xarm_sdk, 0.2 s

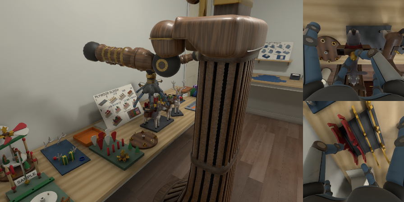R 693 -414 115, 13 1 -99, -43 90 -5, 86, tips 0 -53 179, 146 0 157, 0 52 179, -146 0 157. L 418 -66 191, 0 1 -100, 70 -71 0, 17, tips 0 19 180, 126 0 171, 0 -18 179, -127 0 172. Base. Camera -368 931 711, 58 -74 -35, -79 -61 -2
right.set_servo_cartesian([693.2, -414.4, 115.1, -177.1, 7.1, -154.2])
right.set_gripper_position(374)
right.move_thumb(0.0, -53.1, 178.8)
right.move_index(146.2, 0.0, 157.1)
right.move_middle(0.0, 52.4, 178.8)
right.move_ring(-146.1, 0.0, 157.2)
left.set_servo_cartesian([418.0, -66.4, 191.4, -179.9, -0.3, 44.8])
left.set_gripper_position(75)
left.move_thumb(0.0, 19.0, 179.8)
left.move_index(126.0, 0.0, 171.3)
left.move_middle(-0.3, -17.8, 179.2)
left.move_ring(-126.7, 0.0, 171.8)
base.move(0.0, 0.0, 0.0)

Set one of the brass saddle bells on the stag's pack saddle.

right.set_servo_cartesian([693.1, -414.6, 115.1, -177.0, 7.1, -154.2])
right.set_gripper_position(377)
right.move_index(146.2, 0.0, 157.0)
right.move_middle(0.0, 52.8, 178.9)
right.move_ring(-146.2, 0.0, 157.0)
left.set_servo_cartesian([417.8, -66.7, 187.8, -179.9, -0.3, 44.8])
left.set_gripper_position(9)
left.move_thumb(0.0, 12.4, 176.3)
left.move_index(126.1, 0.0, 171.2)
left.move_middle(-0.4, -9.9, 175.8)
left.move_ring(-126.6, 0.0, 171.8)
base.move(-0.1, 0.0, 0.0)
